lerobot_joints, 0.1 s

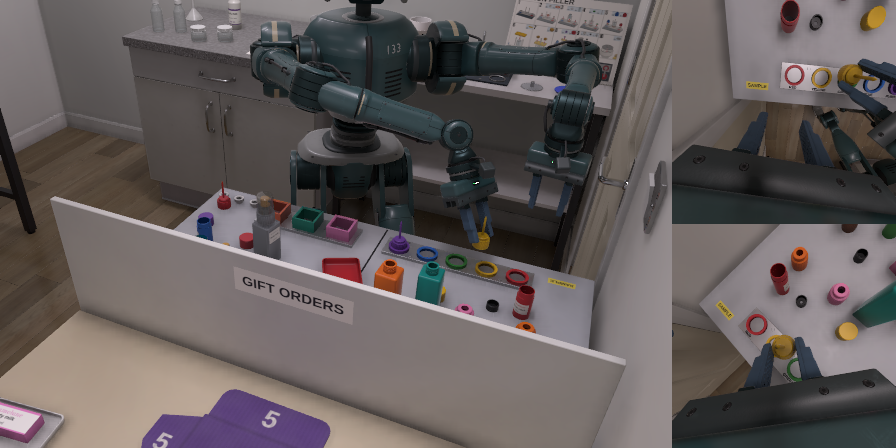R joints 99 -12 -107 68 -101 57 59, 530 183 105, 45 25 -86, 48 -88 0, 31. L joints 106 49 -103 81 -79 91 -6, 529 310 168, 0 -1 -100, -60 -80 0, 45. Torso joints 396. Base. Camera 1495 -242 795, -82 11 -56, 11 99 3
{"right_j1.pos": 99.0, "right_j2.pos": -11.7, "right_j3.pos": -107.5, "right_j4.pos": 67.5, "right_j5.pos": -100.7, "right_j6.pos": 56.8, "right_j7.pos": 58.6, "right_grip.pos": 28, "left_j1.pos": 106.2, "left_j2.pos": 48.8, "left_j3.pos": -103.0, "left_j4.pos": 80.9, "left_j5.pos": -79.3, "left_j6.pos": 90.7, "left_j7.pos": -5.9, "left_grip.pos": 41, "t1.pos": 395.5, "forward.pos": 0.0, "left.pos": 0.0, "turn_left.pos": 0.0}

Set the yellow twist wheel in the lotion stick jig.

{"right_j1.pos": 95.9, "right_j2.pos": -15.3, "right_j3.pos": -108.5, "right_j4.pos": 63.3, "right_j5.pos": -101.9, "right_j6.pos": 54.8, "right_j7.pos": 56.9, "right_grip.pos": 19, "left_j1.pos": 106.2, "left_j2.pos": 49.3, "left_j3.pos": -103.3, "left_j4.pos": 76.9, "left_j5.pos": -79.4, "left_j6.pos": 91.3, "left_j7.pos": 1.2, "left_grip.pos": 41, "t1.pos": 395.6, "forward.pos": 0.0, "left.pos": 0.1, "turn_left.pos": 0.0}
